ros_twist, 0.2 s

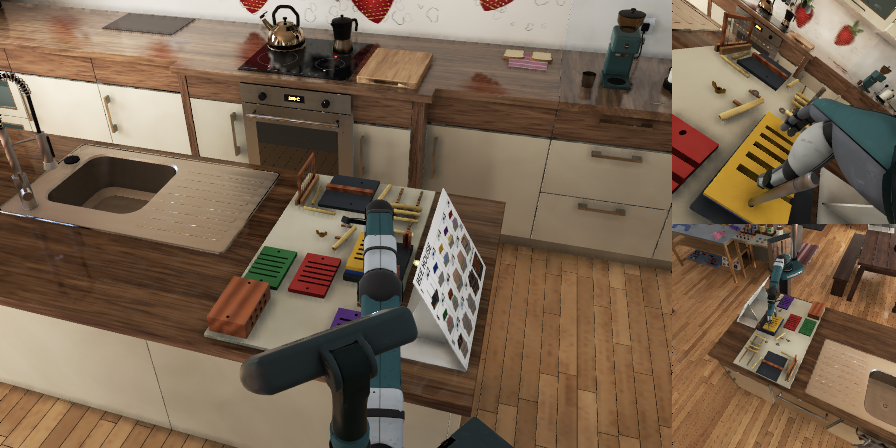R 648 -514 98, 18 7 -98, 55 -83 4, 75, tips 15 0 124, 21 89 126, 4 90 125. Base. Camera -411 471 1227, 63 -51 -59, -64 -77 -2

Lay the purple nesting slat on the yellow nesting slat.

twist: {linear: {x: 0.000, y: -0.002, z: 0.126}, angular: {x: 0.00, y: 0.00, z: 0.00}}
gripper: {position: 0.071}
thumb: {thumb_x: 0.000, thumb_y: 0.008, thumb_z: 0.000}
index: {index_x: 0.000, index_y: 0.000, index_z: 0.000}
middle: {middle_x: 0.000, middle_y: 0.000, middle_z: 0.000}
cmd_vel: {linear: {x: 0.000, y: 0.000}, angular: {z: 0.00}}
